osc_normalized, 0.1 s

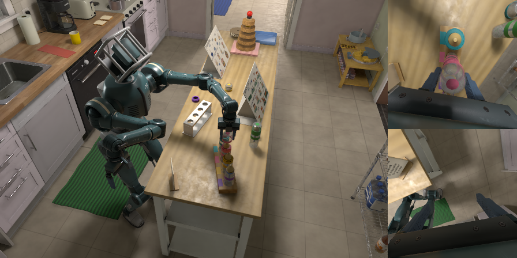R 349 -395 254, 0 -1 -100, 16 -99 1, 110. L 597 142 206, 0 0 -100, 87 49 0, 54. Base. Camera 1091 -897 1297, -42 61 -67, 83 56 0

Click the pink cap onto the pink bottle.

[0.000, 0.000, 0.000, 0.000, 0.000, 0.000, -1.00, 0.006, -0.014, -0.064, 0.000, 0.000, 0.000, 0.07, 0.000, 0.000, 0.000]
